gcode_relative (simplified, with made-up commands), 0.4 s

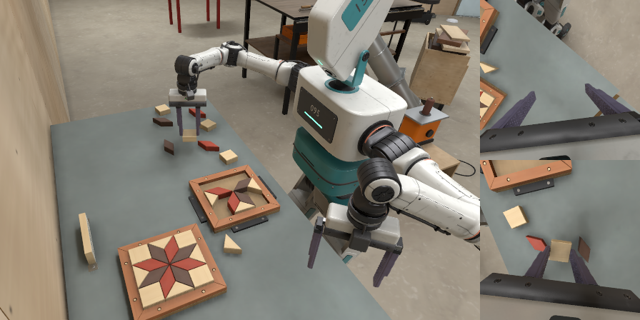R 466 -306 947, 0 -1 -100, 96 -29 1, 50. L 329 440 1028, 0 0 -100, -77 64 1, 128. Base. Camera 726 740 1657, -32 -72 -62, -92 38 4

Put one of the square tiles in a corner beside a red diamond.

T1 G91 G1 X4.1 Y110.2 Z0.5 A-0.3 B0.2 C9.3 S40.5
